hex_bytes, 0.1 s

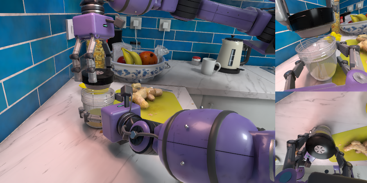R -106 179 524, 11 97 -21, 51 13 85, 93. L -103 283 515, -58 17 79, 81 0 59, 98. Camera 338, 3 39 92, 100 -7 0

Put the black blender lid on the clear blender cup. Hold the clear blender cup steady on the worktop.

7F47E88367EB7F67B05A27FF7FA7F8801800800540
